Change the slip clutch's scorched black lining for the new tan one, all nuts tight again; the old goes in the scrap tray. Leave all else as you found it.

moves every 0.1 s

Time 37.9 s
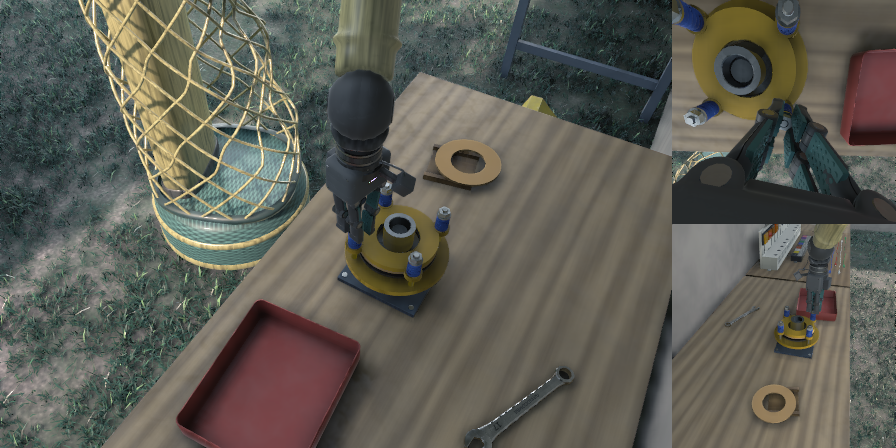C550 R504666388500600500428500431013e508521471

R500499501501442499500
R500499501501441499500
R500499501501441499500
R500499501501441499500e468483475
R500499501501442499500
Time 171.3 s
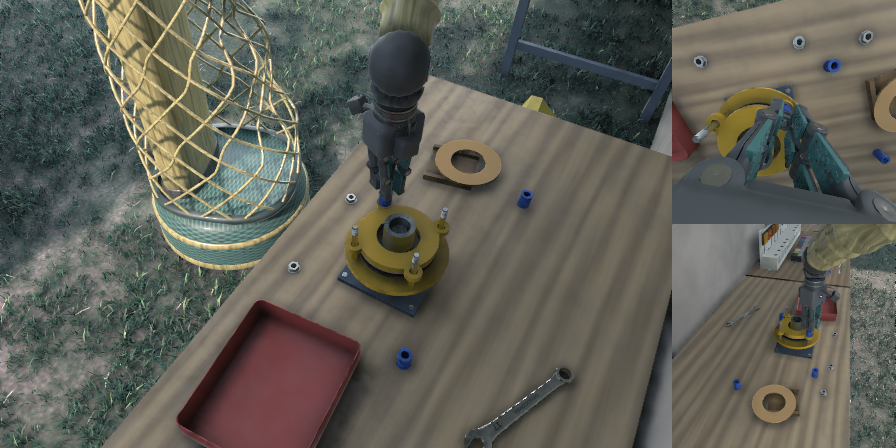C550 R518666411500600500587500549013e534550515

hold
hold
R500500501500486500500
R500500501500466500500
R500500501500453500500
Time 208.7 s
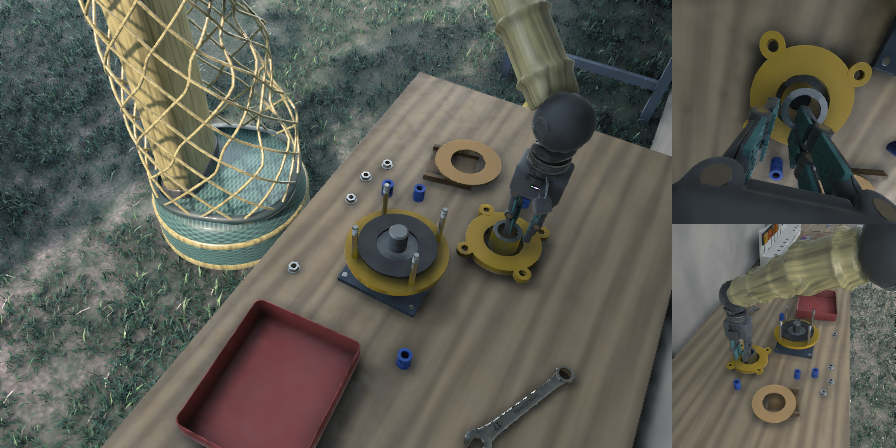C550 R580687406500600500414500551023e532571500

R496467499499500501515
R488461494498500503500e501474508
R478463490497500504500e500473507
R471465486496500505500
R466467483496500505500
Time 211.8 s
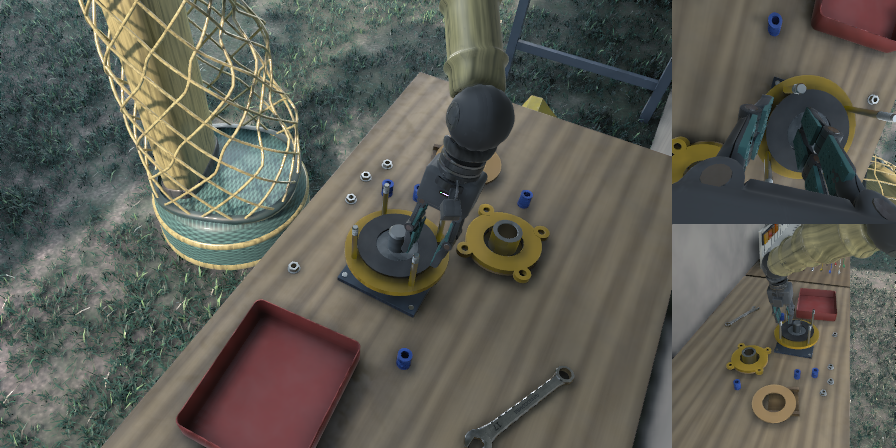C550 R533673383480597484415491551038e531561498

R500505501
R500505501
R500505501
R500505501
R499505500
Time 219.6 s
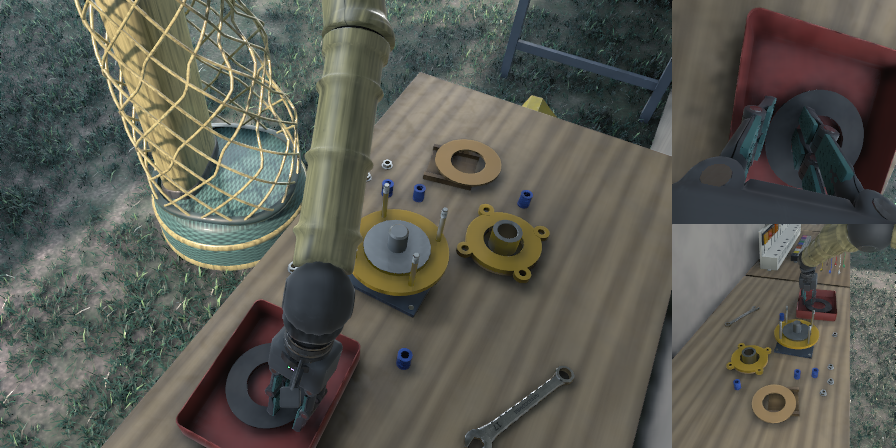C550 R481694326482597483415493552032e501578447

R500500501
R499502500
hold
hold
hold
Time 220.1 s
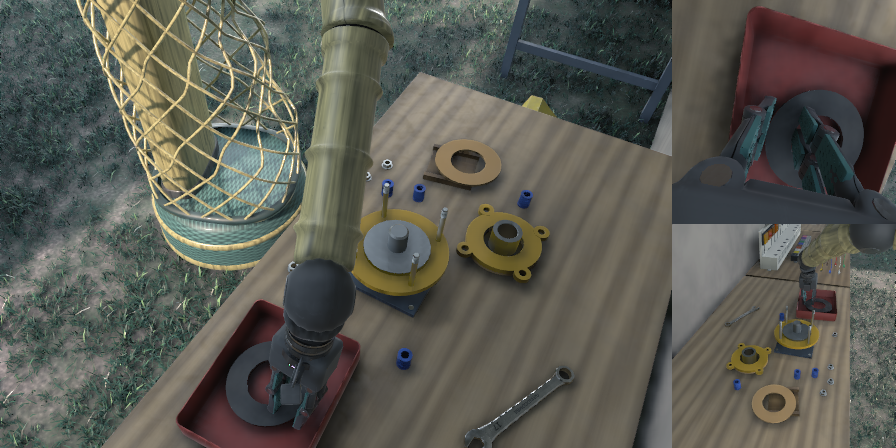C550 R481694327482597482415493552032e500580446

hold
R499503498
R498505498
R498506498
R500506498
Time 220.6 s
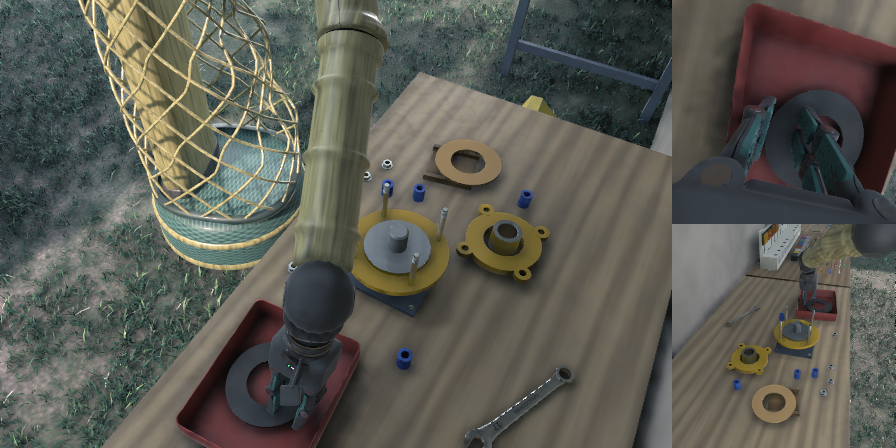C550 R481695327482597482415493552032e497584444

R500506499
R500504501
R500499501
hold
hold
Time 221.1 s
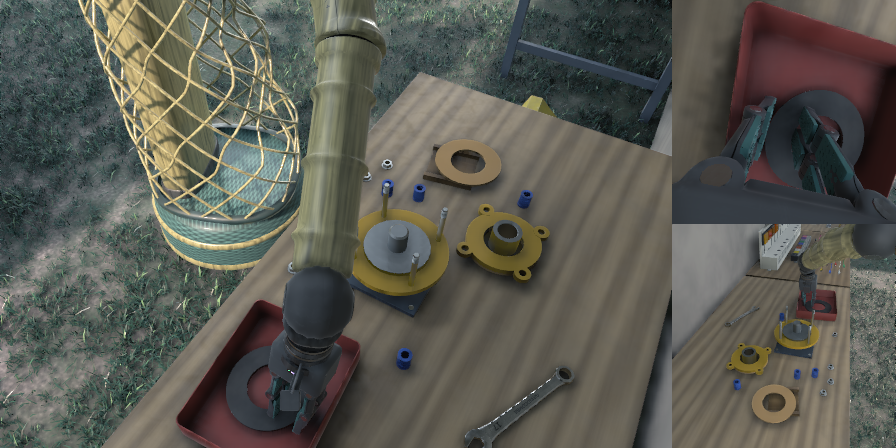C550 R481696326482597483415493551032e496585443

hold
hold
hold
R500499501500500500510
hold
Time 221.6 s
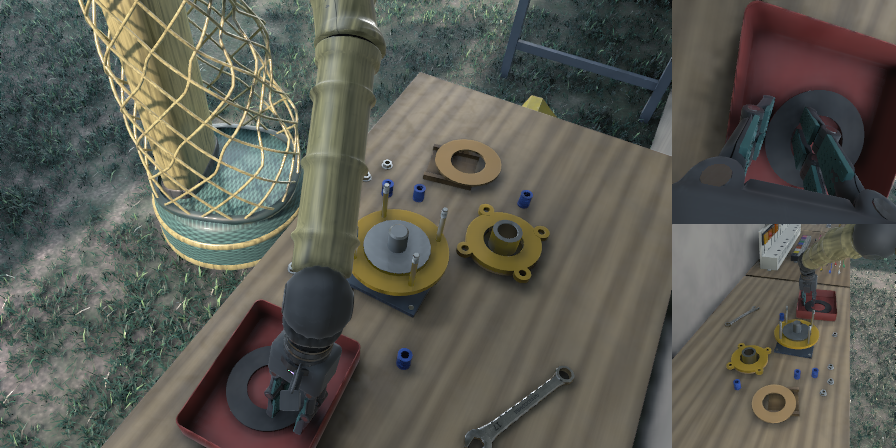C550 R481696326482597483414493551042e496585443

hold
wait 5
R499499500
R499499499
hold
hold
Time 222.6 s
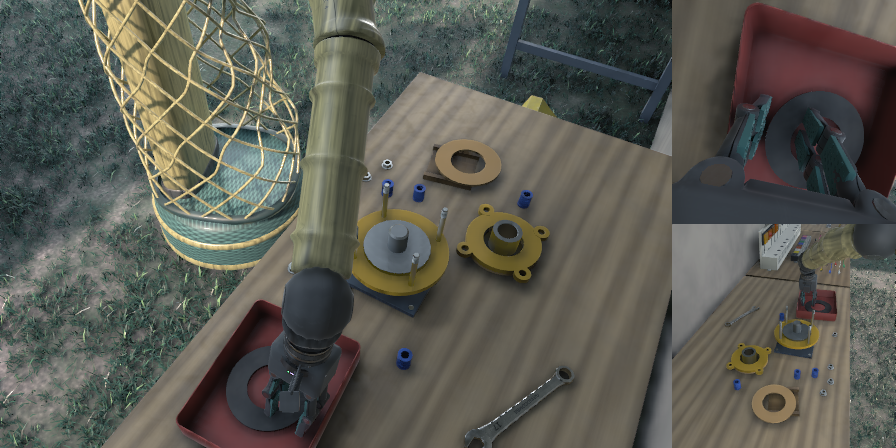C550 R480696326482597483414493551042e496585443

hold
R500493500
R500486500
R500473501
R501463503
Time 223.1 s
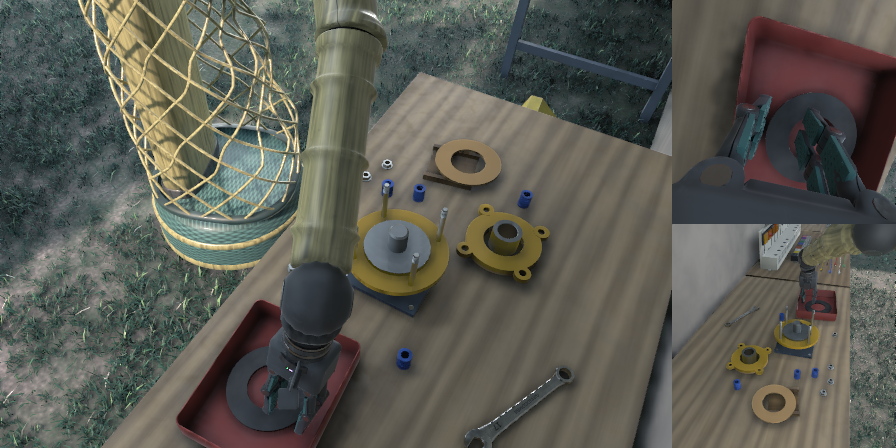C550 R480691325482597483414493551042e497581444

R506460510
R511463518500500501503
R520468528
R526472537e522477527
R530473542
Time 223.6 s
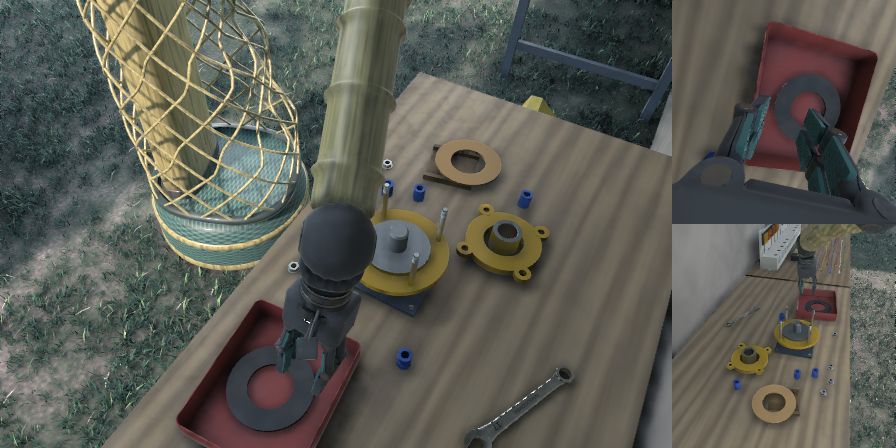C550 R488674335482597483414493551045e509564456

R530473543
R531475543
R531477542
R531481540e514489527
R530485539
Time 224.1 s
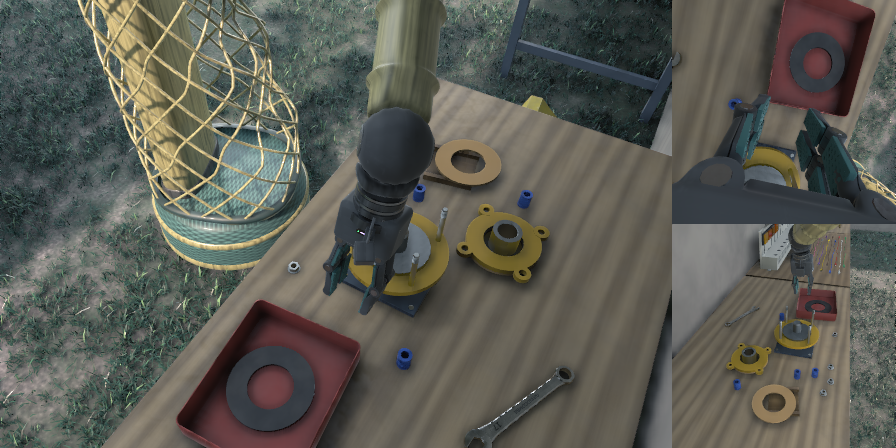C550 R504660358482597482414494551045e521552477

R530491537
R530499537
R532500540
R533498545501500501500
R533496546e511496538
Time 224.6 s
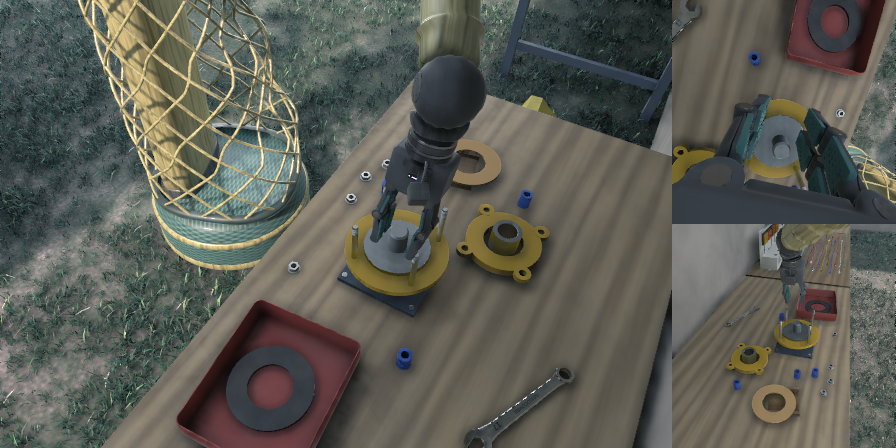C550 R520657376482597483415493551045e530549498

R532498545
R531500542
R531502541
R533501543
R532500544
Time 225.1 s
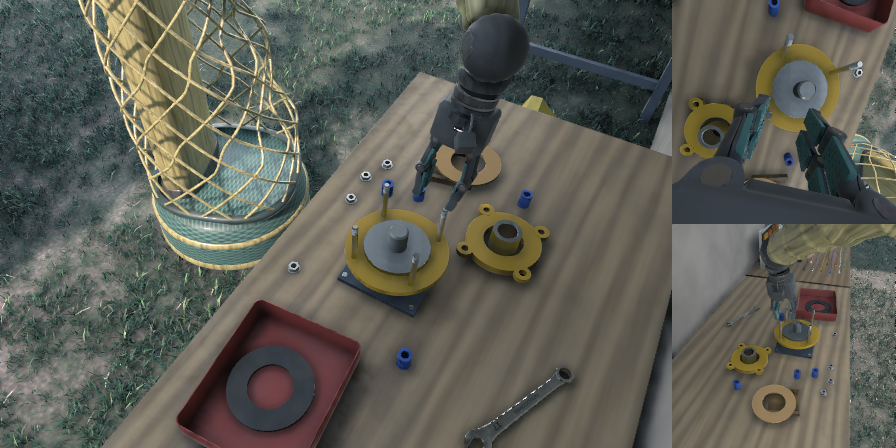C550 R539657402481597483415492551045e535549519

R531505543
R530512541e503507532
R530520539e503512528
R529523538e503516525
R529525539e502516524
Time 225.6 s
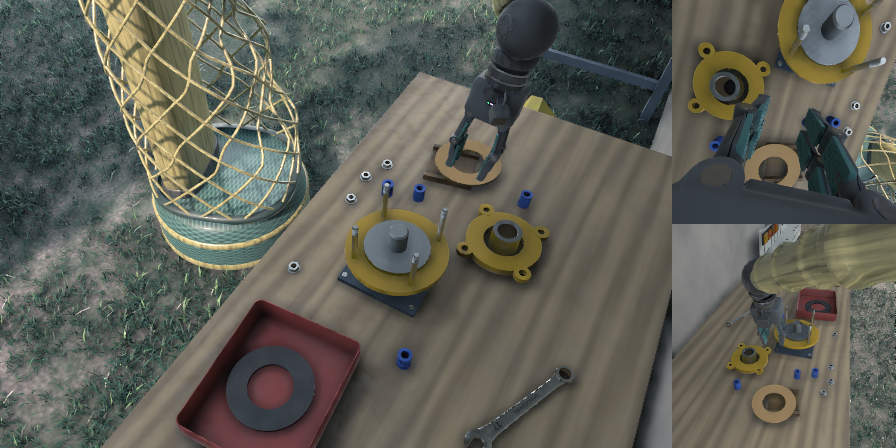C550 R555663421481597483415492551045e537554536

R528525539
R528525538500500500500
R528525536
R525525533e500513513
R520523528501500500500e500504503
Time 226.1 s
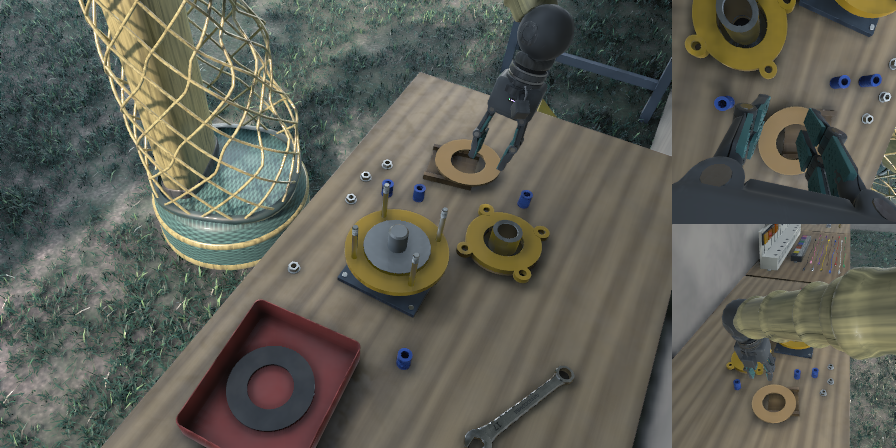C550 R571678443481597483415492552045e537564547

R512519518e500502499
R506514508e500503498
R502507502
hold
hold
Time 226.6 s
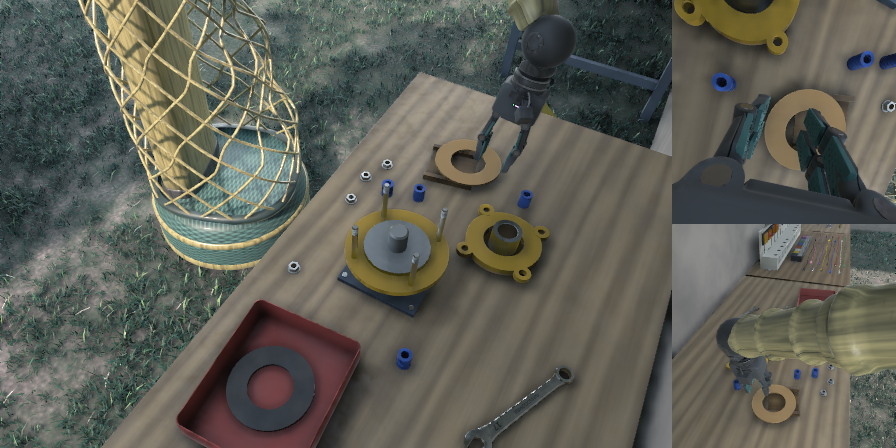C550 R575685448480597484415491551045e538565547

R500504500
R501510500
R501518501
R501521501
R500517500
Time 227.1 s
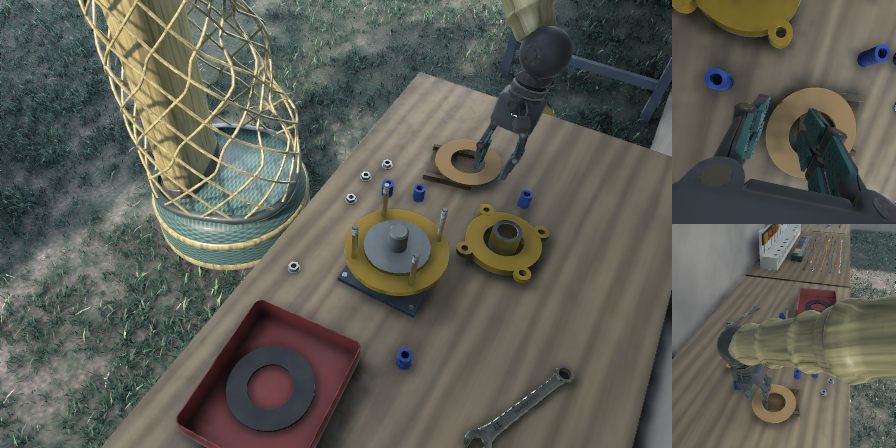C550 R575690448481597484415491551045e538570545

R500509500
R500504500
hold
R500500500
R500500500499500500460
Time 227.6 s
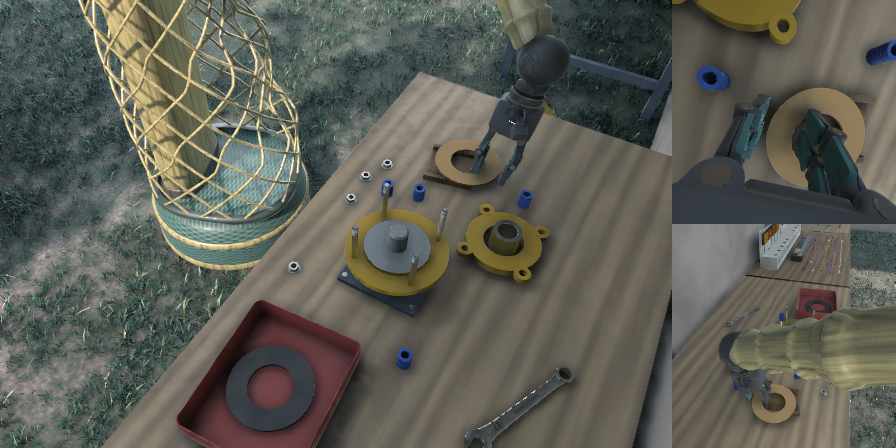C550 R575694448481597484415491551045e538572544

R500500500499500500460
R500500501500500500460
R500499501500500500490
R500499500500500500490
R500499500500500500490
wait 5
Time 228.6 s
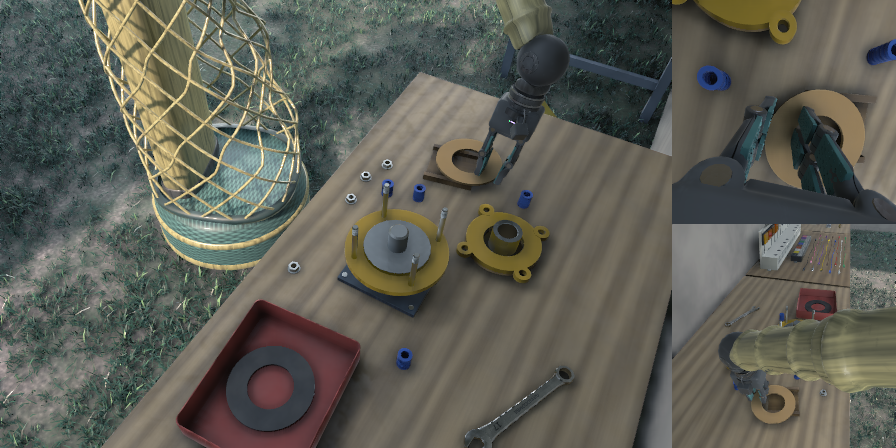C550 R576694448481597483415492551030e538572545

R499494500
R499486500
R500474500
R499464499
R494458491
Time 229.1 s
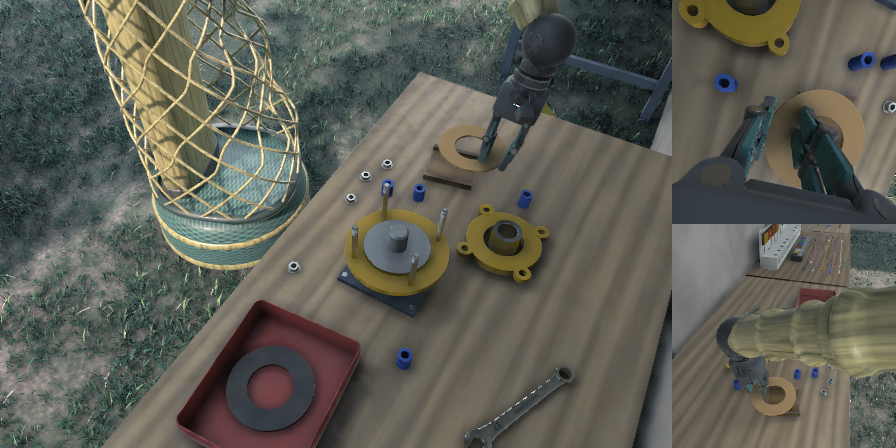C550 R575682447481597483415492551030e537566547

R488458483
R483460474e499471486
R480463469
R478465466
R477468465
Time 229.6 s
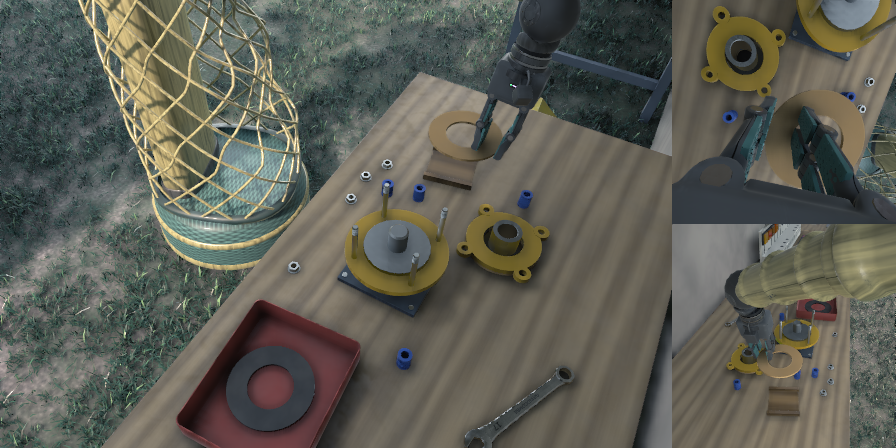C550 R566664434481597483415492551030e536551541

R476475462
R473484459
R472492456
R472497456e497496462
R471499456e496498461
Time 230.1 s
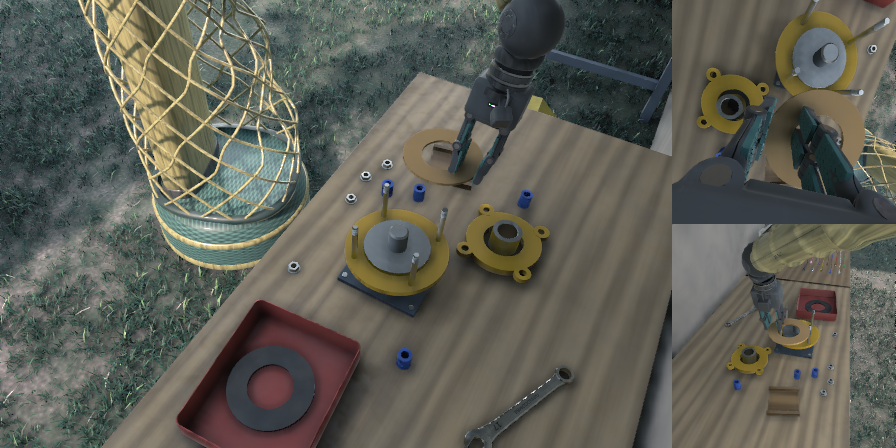C550 R552656412480597484415491552030e535546525

R471499456e495499461
R471499456
R472500457
R475502462
R479504470
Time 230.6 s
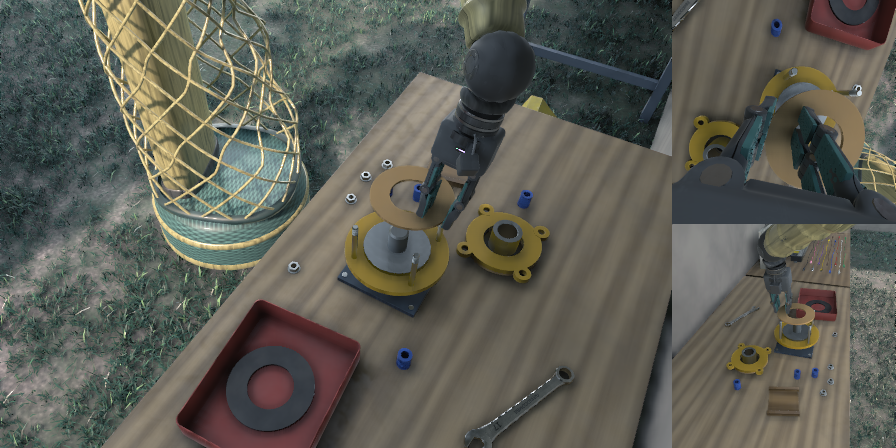C550 R536657389480597484415491551030e532547504

R487507482
R495508492
R499505498
hold
hold
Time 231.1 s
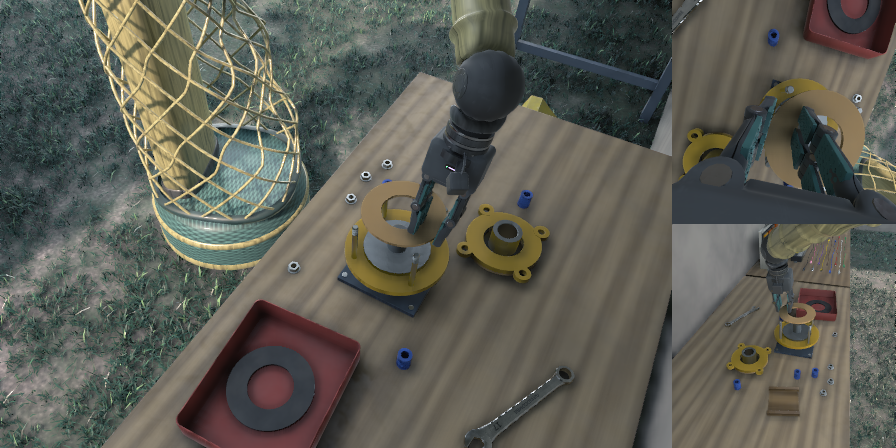C550 R533660383480597483415492551030e530550499

hold
R499502500
R498506500
R498510500
R500512500e499504496
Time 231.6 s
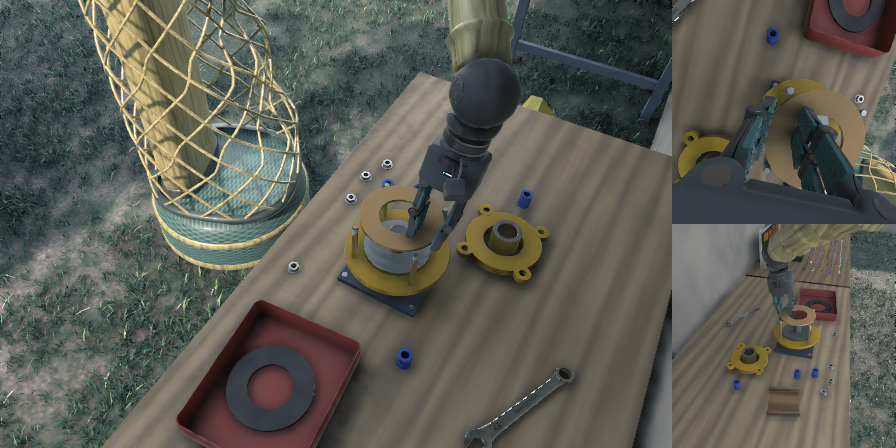C550 R532663383480597483415492552030e530551498

R500516500
R500520501
R500523501
R500523501
R499522500
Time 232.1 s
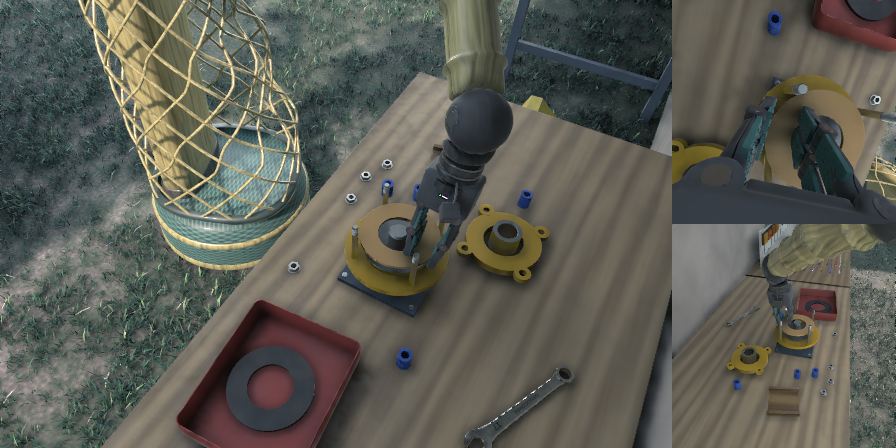C550 R532675383480597483415491552030e531558496

R499519500
R500514501
R501508501
R500503501
hold
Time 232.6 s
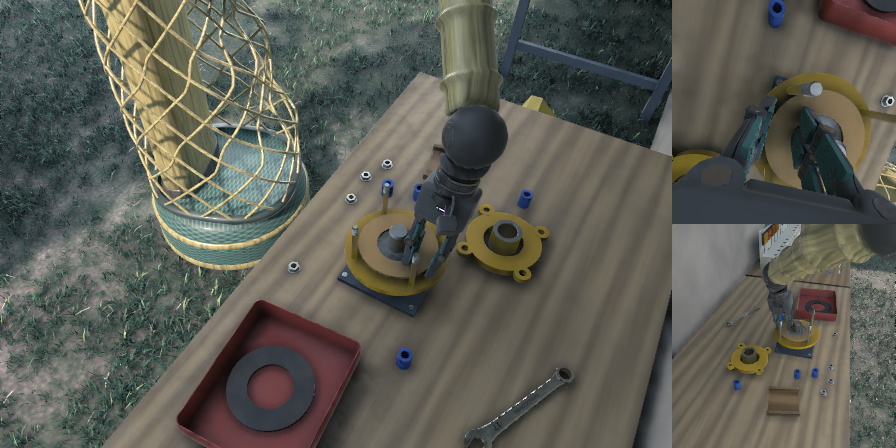C550 R532681383481597483415492551030e530563495

hold
R499500501500500500510
R499500501500500500507
hold
hold
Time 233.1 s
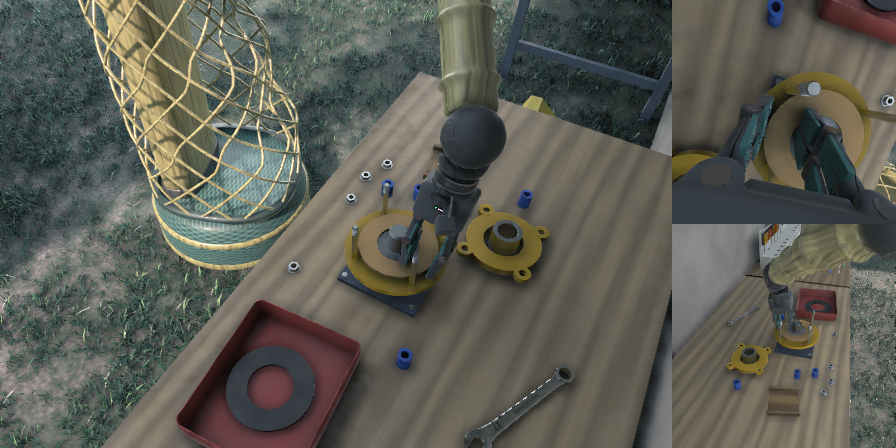C550 R532681383481597484415492552037e530563495

hold
hold
R500494500
R500487500
R500475501
R501465501501500500500e498473504
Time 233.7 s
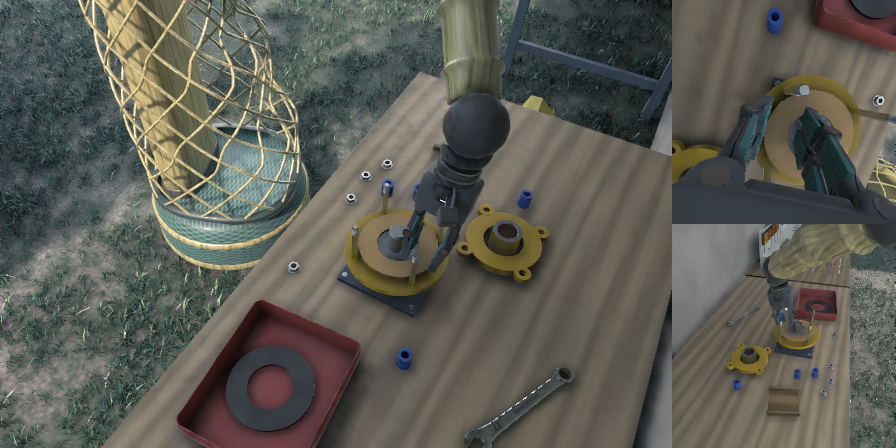C550 R532674383481597483415492551037e531560496

R502459502502500499500
R503461503502500498486
R512471507502500497500
R522483511503500497500
R533493517503500497500
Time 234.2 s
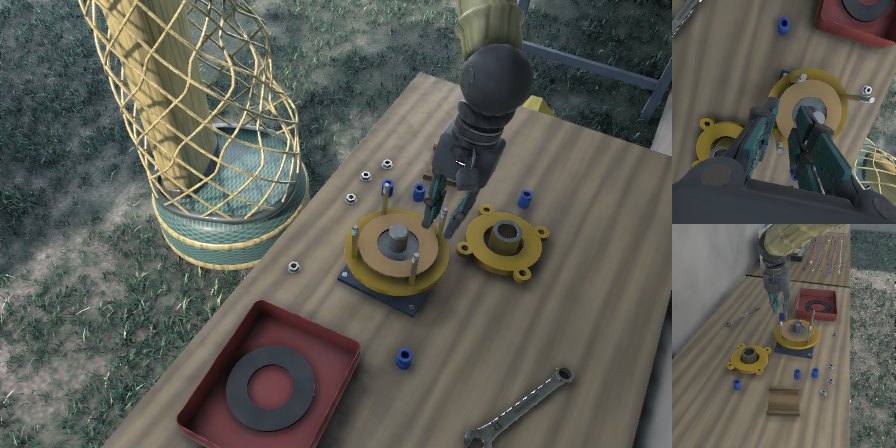C550 R539659386485598488414494551023e529546498

R540499521503500497500
R544506523503500496500
R544512523504501496500
R542520522504501496500e502512500
R540525520503500495500
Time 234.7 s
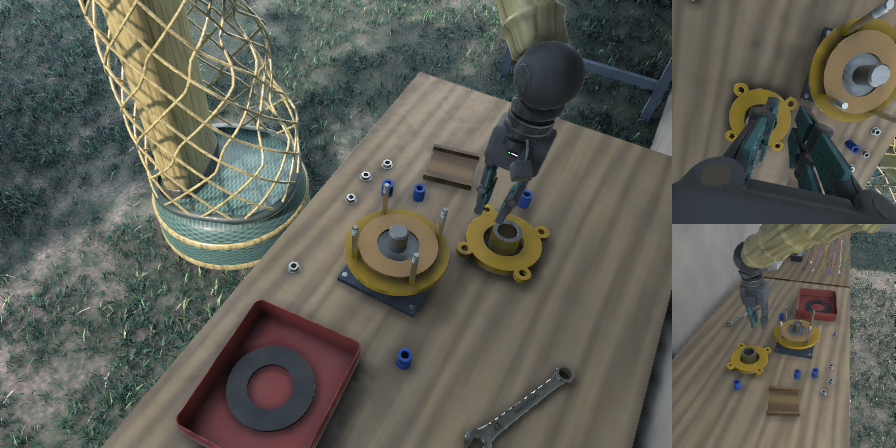C550 R562665398492599494414496551023e531551502

R538529520503500495500
R536530520504500495500
R532529517503500496500
R525526513503500496500
R515521508502500497500
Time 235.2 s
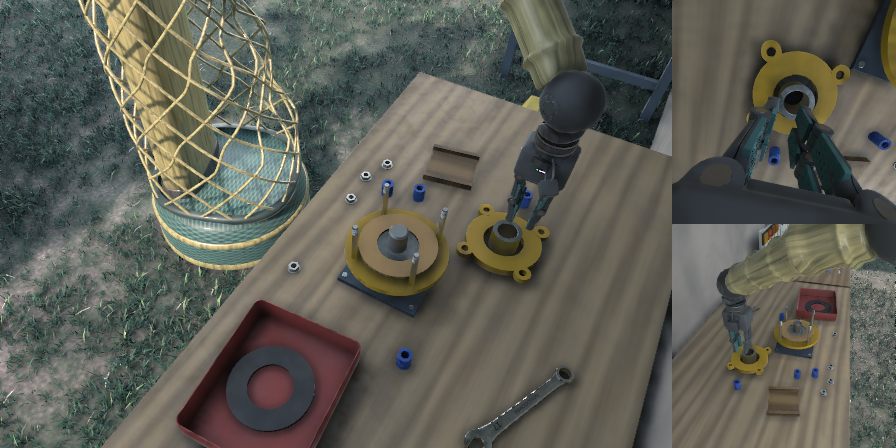C550 R579680406499600500414499551023e532563500

R506514503
R501507502
R501501501500500499500
hold
hold
hold
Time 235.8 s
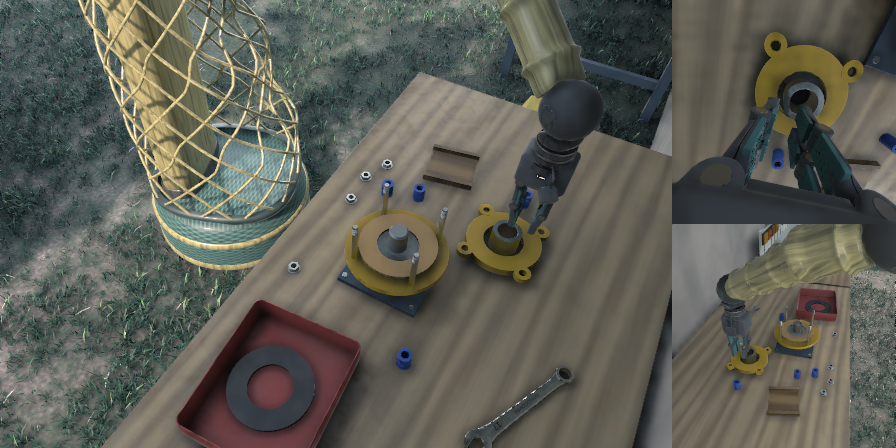C550 R580683407500600500414500551023e532565499

R499501499
R498503499
R498505499
R499505500
R500505501
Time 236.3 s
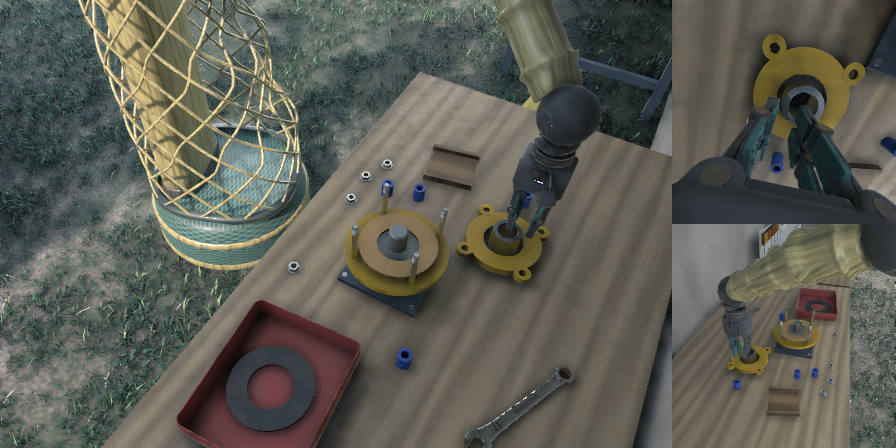C550 R580685406500600500414500551023e532567498

R500505501
R499505500
R499505500
R499504501
R500504501
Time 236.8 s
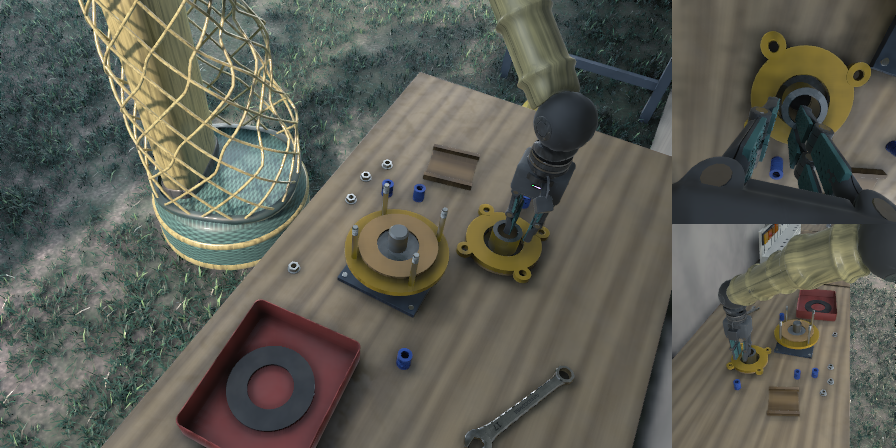C550 R580688406500600500414500551023e532569498

R500504501
R500504500
R500502500
hold
hold
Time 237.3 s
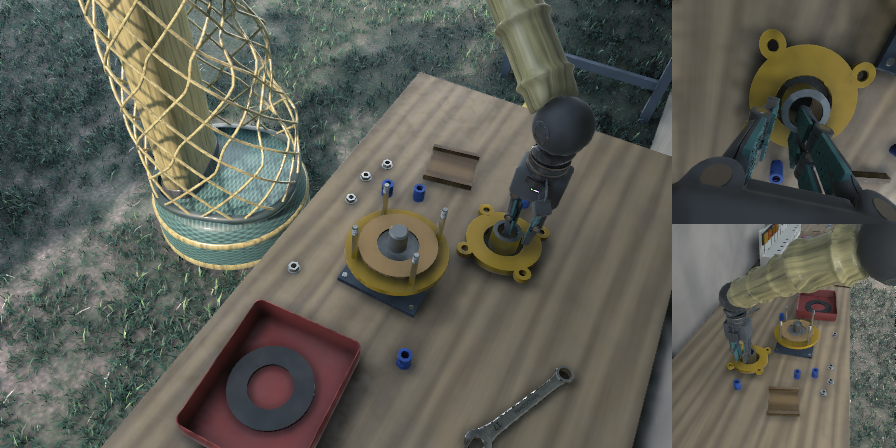C550 R580690406500600500414500551023e532570498

R500499501500500500477
hold
hold
hold
hold
hold
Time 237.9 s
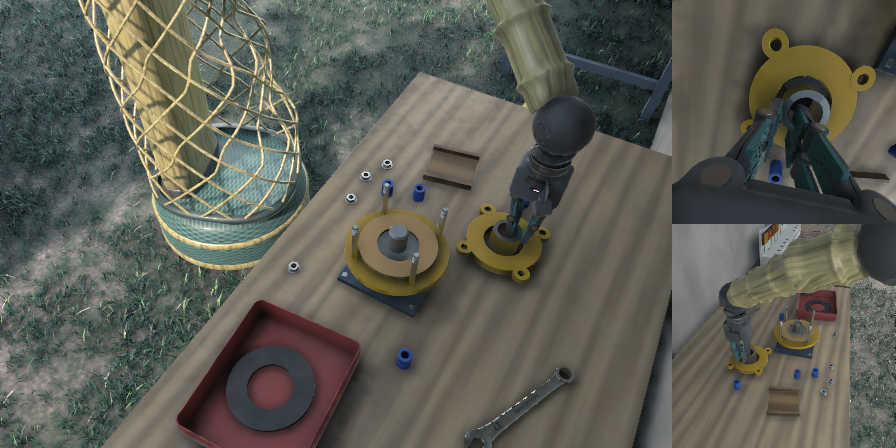C550 R580690406500600500414500550016e532570498

R500497501
R500495501
R500491501
R500487501
R499479501
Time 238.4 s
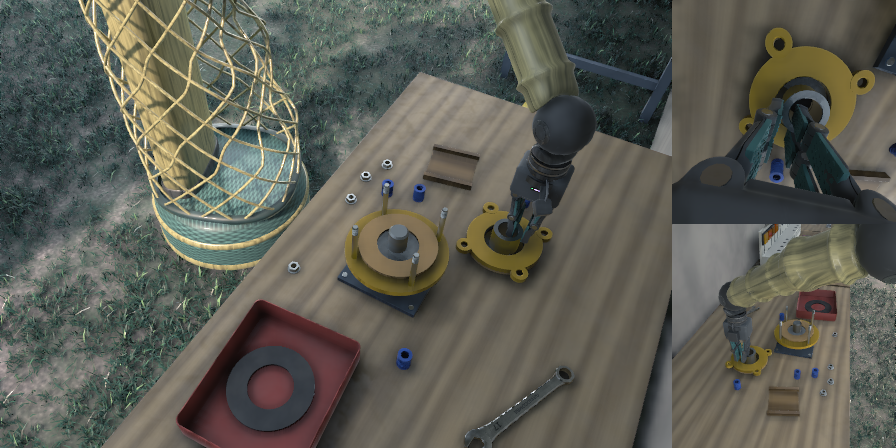C550 R580689406501600501414500551015e532569498

R498471501
R497461500499499502500e500475507
R495450501499498502500e500467509
R492446500e499463511
R490447499498499502500e499465511
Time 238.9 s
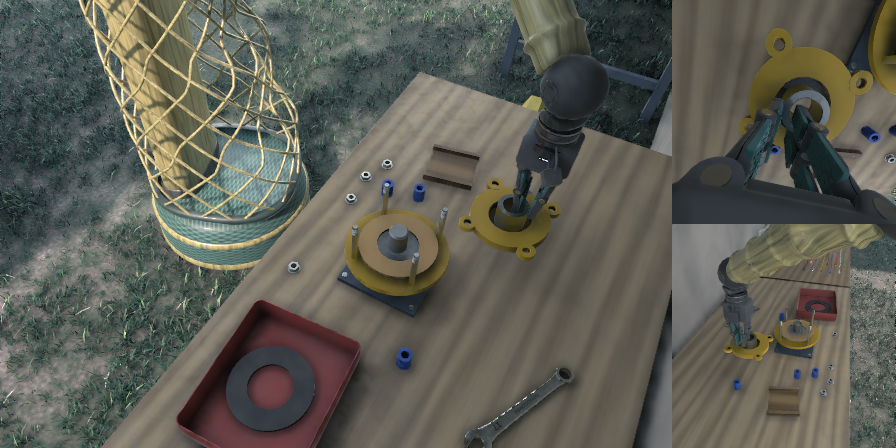C550 R578670406501600500413500550015e532555501

R487450498499498502500e498469510
R485452497499498502500e497470510
R480459496e496472508
R475467496499499502500e497478505
R467476494499499502500e497482502
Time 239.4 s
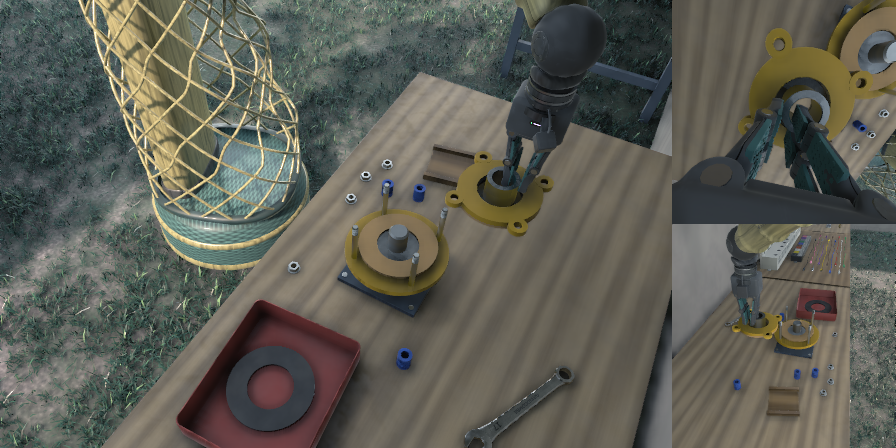C550 R567652403500600500412500548015e530540504

R461483493499499502500e496483499
R457489492499499502500e496486496
R457490492499498502500e495486495
R456491492e494486492
R456491492498499503500e495489492
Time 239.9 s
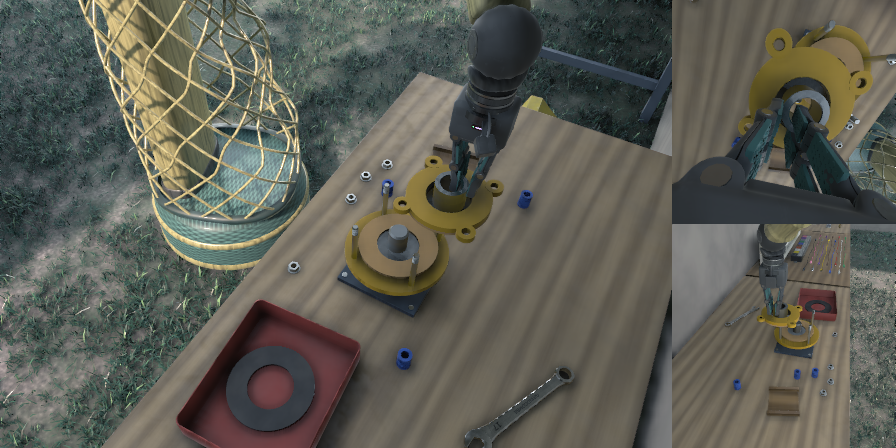C550 R545651398499600499411500546015e526531501

R459492493e495490492
R464493494499499502500e495492492
R472496496e497497493
R479501497499499502500e499502494
R489502500e501505497
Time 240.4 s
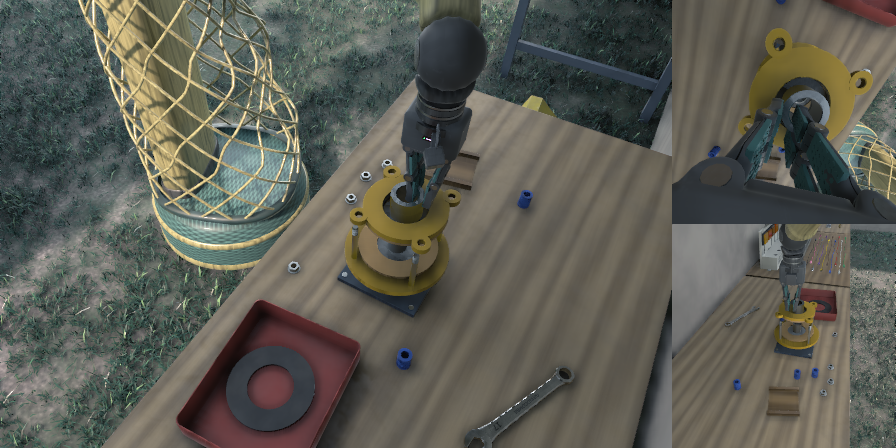C550 R530653395499600499410499544015e523528496

R496501502e502506499
R499496502e502503501
R499493502498500502500e502502502
Re502502503
R499492502499500502500
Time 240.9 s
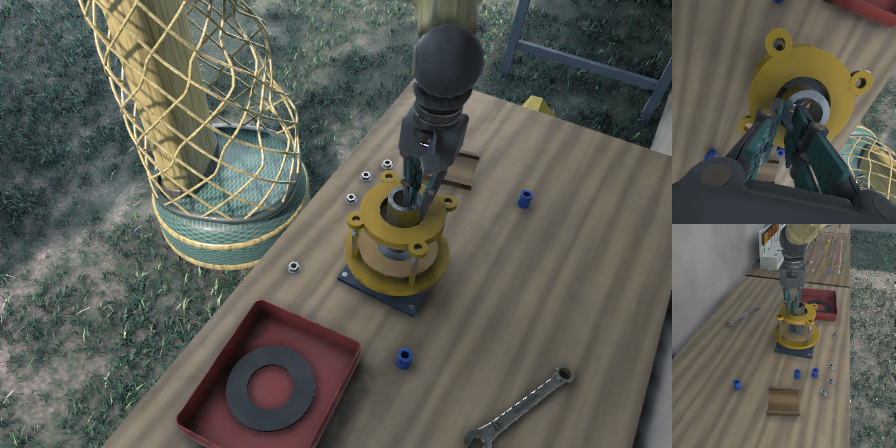C550 R529655395498600498410499544015e523529495

hold
R498493502499499502500
R497495502
R498496503499499502500
R499497502
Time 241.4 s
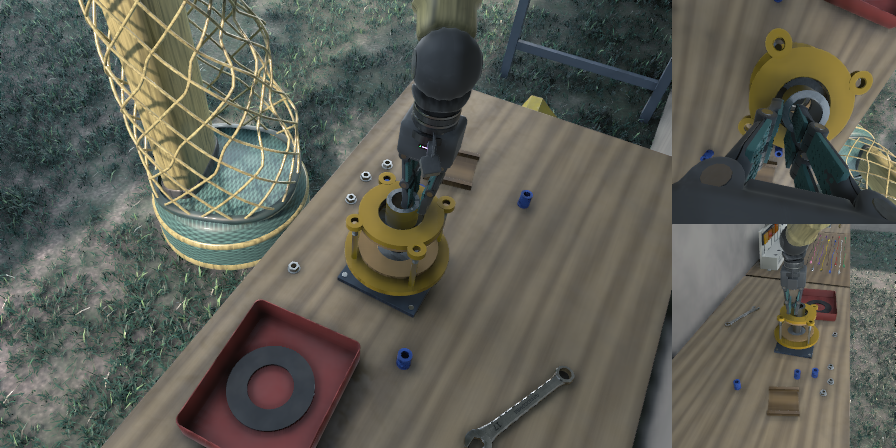C550 R529656395497600498410498543015e524530495

R500497502
R499498502
R498498502
R498497502
R499497502
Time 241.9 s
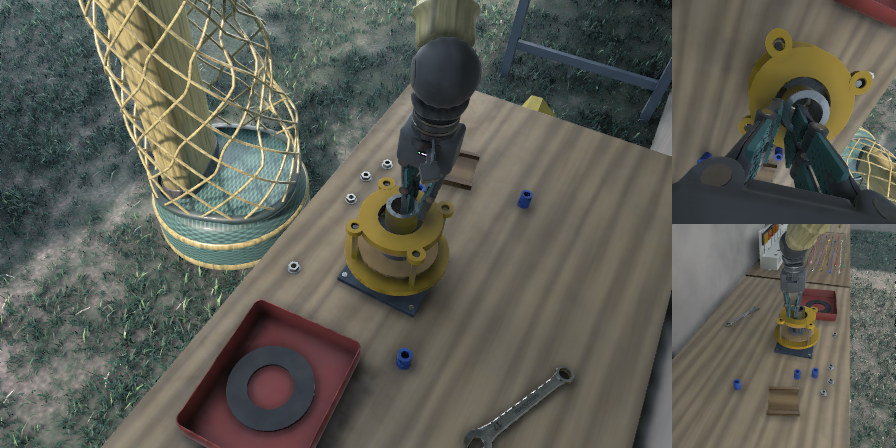C550 R529659394497600498410498543015e524531494

R500498502
R499498502
R499498502
R499497502
R499497502
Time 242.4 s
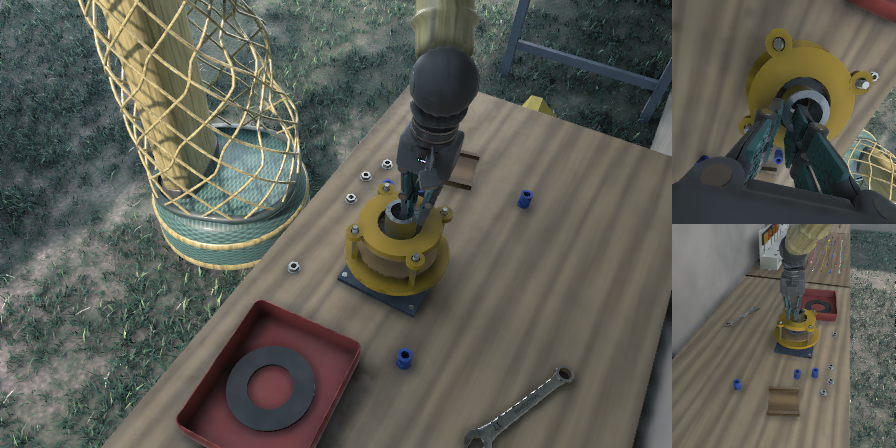C550 R529663394497600498410498543015e524534493

R499497502
R499498502
R499497502
R499497502
R499497502
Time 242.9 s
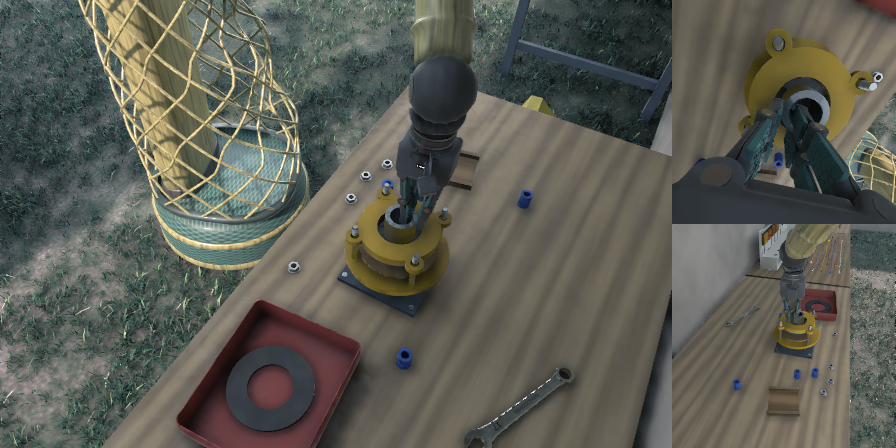C550 R529666394497600498410498543015e525536492

R499498502
R499498502
R499498502
R499497502
R499497502
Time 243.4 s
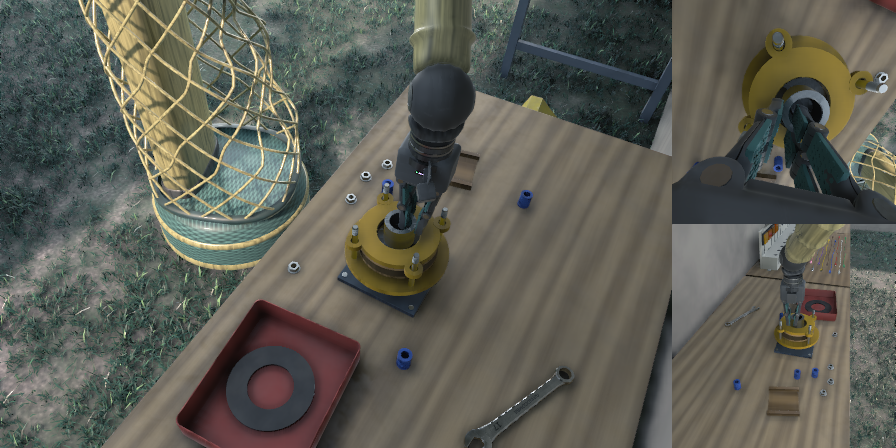C550 R529669395497600498410498543015e525538492

R499497502
R499497502
R499497501
R499498502e500502496
R499498502e500501497
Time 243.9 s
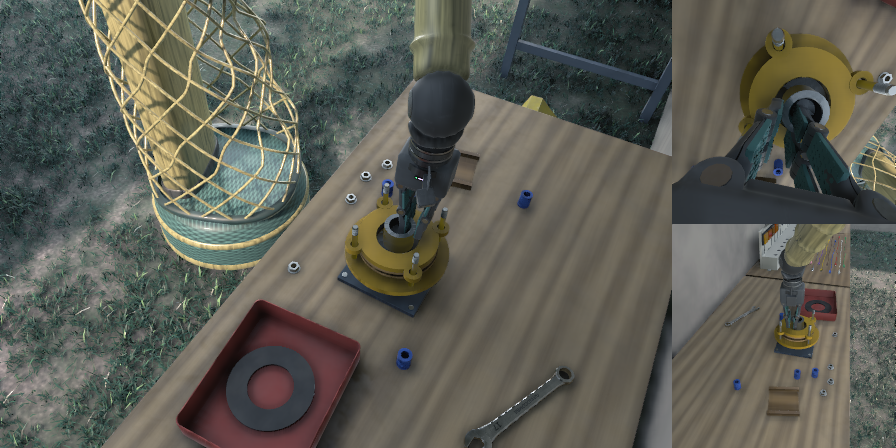C550 R529672394496600498410498543015e525539490

R499498502e501503499
R499499502499500501500e502505500
R499493501
hold
hold
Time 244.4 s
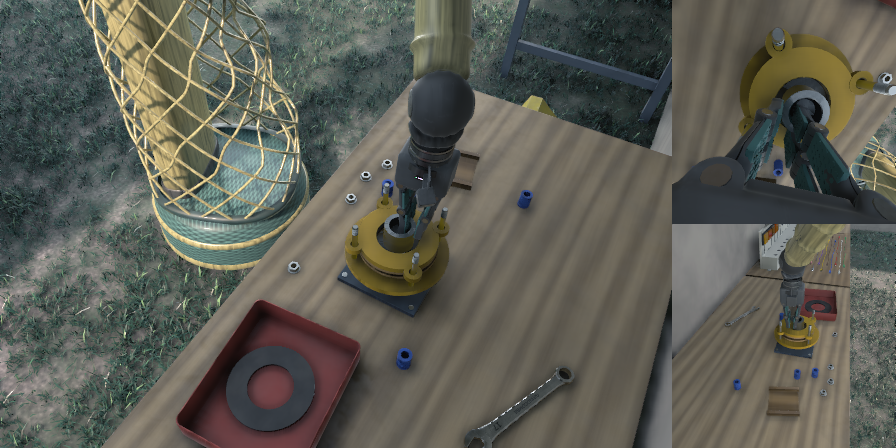C550 R529672394496600498410498543015e525539491

hold
hold
hold
R499498502501500498510
R499498503502500496508
R499499503502500497500
